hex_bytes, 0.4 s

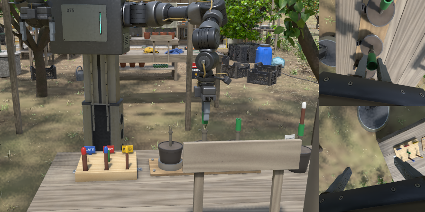R -493 102 1440, 0 100 0, 99 0 -13, 110. L 175 376 1251, 0 100 0, 8 0 -100, 24. Base. Camera 588, 0 26 97, 100 0 0

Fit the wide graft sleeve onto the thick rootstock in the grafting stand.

8008008008008008000007FF804850800800800D33800800800
